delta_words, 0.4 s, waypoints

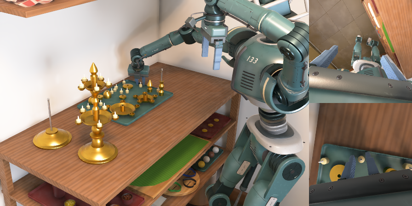R -61 892 2029, 9 91 41, 98 -1 -20, 27. L 192 453 1230, 0 100 0, -19 0 98, 110. Base. Camera 921, 1 45 89, 100 -2 0

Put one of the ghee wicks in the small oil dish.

R down 2 tipaway 0 close 11 L right 0 B500500500
